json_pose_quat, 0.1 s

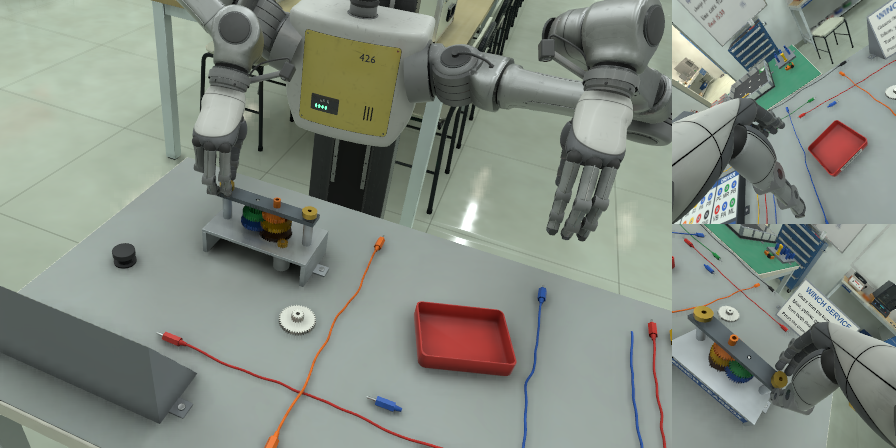R 580 -85 124, -2 1 -100, 100 7 -2, 27, tips 15 29 134, 26 72 135, 7 73 136, -11 43 71. L 601 412 246, 0 0 -100, -100 0 0, 104, tips 9 10 133, 25 -112 135, 6 -113 135, -11 -113 131. Camera 1286 244 648, -78 -15 -61, -27 96 11
{"right": {"position": [0.580, -0.085, 0.124], "rotation": [0.009, -0.684, -0.730, 0.002], "gripper": 0.027, "thumb": [0.015, 0.029, 0.134], "index": [0.026, 0.072, 0.135], "middle": [0.007, 0.073, 0.136], "ring": [-0.011, 0.043, 0.071]}, "left": {"position": [0.601, 0.412, 0.246], "rotation": [0.001, 0.707, -0.707, -0.001], "gripper": 0.104, "thumb": [0.009, 0.010, 0.133], "index": [0.025, -0.112, 0.135], "middle": [0.006, -0.113, 0.135], "ring": [-0.011, -0.113, 0.131]}}

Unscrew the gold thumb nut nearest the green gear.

{"right": {"position": [0.581, -0.084, 0.124], "rotation": [0.000, -0.840, -0.543, 0.002], "thumb": [0.016, 0.029, 0.134]}, "left": {"position": [0.601, 0.413, 0.246], "rotation": [0.002, 0.707, -0.707, 0.000]}}
